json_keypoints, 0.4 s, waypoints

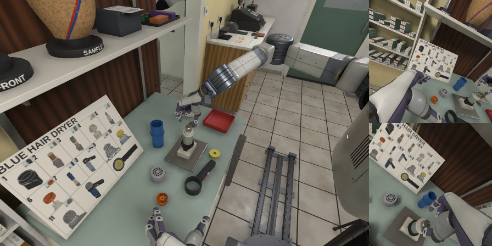R 597 -73 214, 0 0 -100, 100 6 0, 26, tips 15 18 124, 15 75 125, 6 43 75, -10 40 66, -21 39 60. L 449 275 234, 30 -82 -49, -94 -34 0, 96, tips 15 12 123, 21 -106 124, 4 -106 125, -13 -107 122, -28 -104 102. Base. Camera 364 458 688, 32 -70 -64, -90 -44 3
{"right": {"points": [597.0, -72.5, 334.1, 574.6, -74.0, 214.0, 620.2, -71.0, 214.1], "thumb": [14.8, 18.3, 124.1], "index": [15.2, 74.8, 125.3], "middle": [6.3, 43.3, 74.5], "ring": [-9.6, 40.4, 65.9], "little": [-21.4, 39.1, 59.6]}, "left": {"points": [413.1, 373.3, 293.1, 394.2, 255.5, 233.8, 503.2, 295.0, 233.8], "thumb": [15.0, 12.0, 123.1], "index": [21.1, -105.7, 124.2], "middle": [4.0, -106.2, 125.3], "ring": [-12.6, -106.9, 121.5], "little": [-28.1, -104.4, 102.2]}, "base": [0.0, 0.0, 0.000]}

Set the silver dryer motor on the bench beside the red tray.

{"right": {"points": [599.7, -94.6, 334.8, 576.5, -95.0, 214.9, 622.3, -95.1, 214.7], "thumb": [14.8, 18.7, 124.1], "index": [15.0, 74.9, 125.3], "middle": [6.6, 43.4, 74.0], "ring": [-9.6, 40.4, 66.0], "little": [-21.2, 39.1, 59.7]}, "left": {"points": [413.4, 373.3, 292.8, 394.4, 255.5, 233.5, 503.4, 295.1, 233.4]}, "base": [0.0, -0.2, 0.000]}
